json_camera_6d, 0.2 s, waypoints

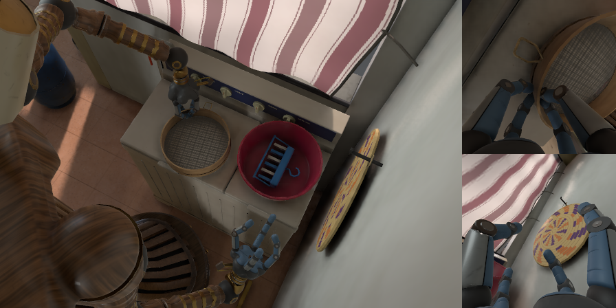R 113 259 1301, 44 -80 -42, 86 51 -7, 68, tips 0 -60 179, 110 0 179, 0 27 179, -110 0 179. L -176 -169 1686, 7 63 77, 85 37 -38, 6, tips 0 3 176, 22 -6 178, 2 -22 178, -13 -3 174. Camera 1532, 0 -38 -92
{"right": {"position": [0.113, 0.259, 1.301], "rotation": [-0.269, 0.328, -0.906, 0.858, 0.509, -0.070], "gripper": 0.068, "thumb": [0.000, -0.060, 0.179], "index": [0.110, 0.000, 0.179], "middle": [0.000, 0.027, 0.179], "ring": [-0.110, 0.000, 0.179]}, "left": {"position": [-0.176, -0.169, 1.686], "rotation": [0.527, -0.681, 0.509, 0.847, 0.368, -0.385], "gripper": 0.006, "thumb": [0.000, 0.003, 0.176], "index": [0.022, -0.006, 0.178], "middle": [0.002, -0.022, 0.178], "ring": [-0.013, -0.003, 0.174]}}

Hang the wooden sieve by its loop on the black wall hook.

{"right": {"position": [0.113, 0.259, 1.301], "rotation": [-0.269, 0.328, -0.906, 0.858, 0.508, -0.070], "gripper": 0.068, "thumb": [0.000, -0.060, 0.179], "index": [0.110, 0.000, 0.179], "middle": [0.000, 0.027, 0.179], "ring": [-0.110, 0.000, 0.179]}, "left": {"position": [-0.176, -0.175, 1.673], "rotation": [0.527, -0.678, 0.512, 0.846, 0.363, -0.390], "gripper": 0.000, "thumb": [0.000, -0.014, 0.164], "index": [0.011, 0.004, 0.172], "middle": [-0.001, -0.010, 0.171], "ring": [0.001, 0.000, 0.166]}}
